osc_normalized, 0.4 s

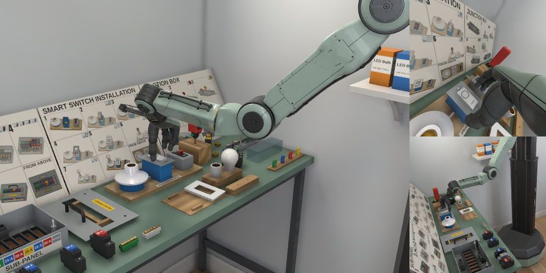R 680 -318 916, 8 -7 -99, -24 -97 5, 77, tips 19 8 149, 31 104 150, 8 104 150, -13 50 70. Base. Camera 292 1089 1518, 16 -92 -35, -98 -17 2

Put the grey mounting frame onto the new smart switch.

[0.042, -0.027, 0.013, -0.011, 0.085, 0.782, -0.88, -0.001, -0.082, 0.001, 0.000, 0.089, 0.001, 0.000, 0.081, 0.001, 0.000, -0.006, 0.034, 0.000, 0.000, 0.000]
